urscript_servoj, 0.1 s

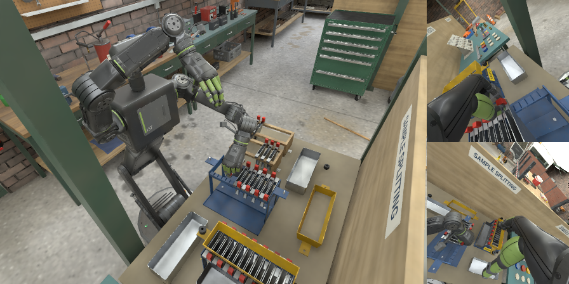R joints 143 11 -89 73 -76 98 -116, 427 8 624, 0 0 -100, 100 0 0, 96, tips 15 -12 123, 21 106 124, 4 106 125, -13 107 122, -28 104 102. L joints 61 25 -45 91 81 -87 -31, 489 49 248, -1 0 -100, -11 99 0, 3, tips 16 -33 125, 16 -57 126, 6 -45 63, -10 -43 56, -22 -42 50. Torso joints 453. Base. Camera 892 -489 1024, -50 55 -67, 77 64 -5
servoj([2.4934, 0.1860, -1.5560, 1.2800, -1.3291, 1.7102, -2.0284]) # right
rq_move(0) # right
set_thumb([0.015, -0.012, 0.123]) # right
set_index([0.021, 0.106, 0.124]) # right
set_middle([0.004, 0.106, 0.125]) # right
set_ring([-0.013, 0.107, 0.122]) # right
set_little([-0.028, 0.104, 0.102]) # right
servoj([1.0603, 0.4311, -0.7928, 1.5938, 1.4159, -1.5214, -0.5355]) # left
rq_move(246) # left
set_thumb([0.016, -0.033, 0.125]) # left
set_index([0.016, -0.057, 0.126]) # left
set_middle([0.006, -0.045, 0.063]) # left
set_ring([-0.010, -0.043, 0.056]) # left
set_little([-0.022, -0.042, 0.050]) # left
set_torso([0.453])
set_base([0.000, 0.000, 0.0000])

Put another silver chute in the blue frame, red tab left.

servoj([1.0645, 0.4195, -0.7978, 1.5573, 1.4225, -1.5260, -0.5601]) # left
rq_move(255) # left
set_thumb([0.016, -0.045, 0.122]) # left
set_index([0.017, -0.048, 0.123]) # left
set_ring([-0.010, -0.044, 0.055]) # left
set_base([0.000, 0.000, -0.0002])
